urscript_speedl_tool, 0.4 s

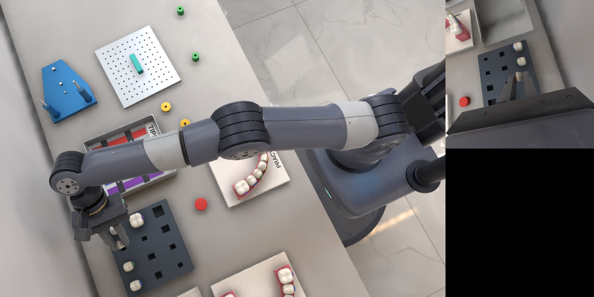R -237 923 40, 26 80 -55, -91 0 -42, 18. Base. Camera 1868, 0 96 27, 100 0 0

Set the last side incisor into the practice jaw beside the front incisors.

speedl(in_tool([0.001, -0.230, -0.099, 0.18, 0.00, -0.25]), a=5)
rq_move(255)
set_base([0.000, 0.000, 0.000])
